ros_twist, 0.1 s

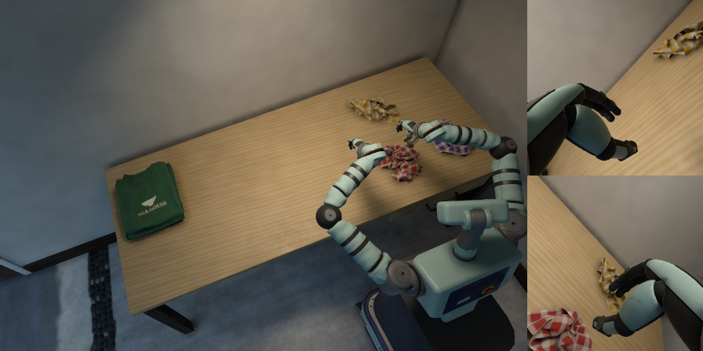R 629 -125 1055, 14 0 -99, 99 -1 14, 40, tips 13 13 104, 17 66 106, 3 66 105. L 632 93 1054, 14 0 -99, -99 1 -14, 41, tips 12 -13 104, 18 -66 105, 3 -66 105. Base. Camera -87 664 2394, 50 -11 -86, -37 -93 -9

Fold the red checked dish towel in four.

right_twist: {linear: {x: 0.000, y: 0.000, z: 0.000}, angular: {x: 0.00, y: 0.00, z: 0.00}}
right_gripper: {position: 0.040}
right_thumb: {thumb_x: 0.000, thumb_y: 0.000, thumb_z: 0.000}
right_index: {index_x: 0.000, index_y: 0.000, index_z: 0.000}
right_middle: {middle_x: 0.000, middle_y: 0.000, middle_z: 0.000}
left_twist: {linear: {x: 0.000, y: 0.000, z: 0.000}, angular: {x: 0.00, y: 0.00, z: 0.00}}
left_gripper: {position: 0.040}
left_thumb: {thumb_x: 0.000, thumb_y: 0.000, thumb_z: 0.000}
left_index: {index_x: 0.000, index_y: 0.000, index_z: 0.000}
left_middle: {middle_x: 0.000, middle_y: 0.000, middle_z: 0.000}
cmd_vel: {linear: {x: -0.034, y: -0.206}, angular: {z: -0.01}}
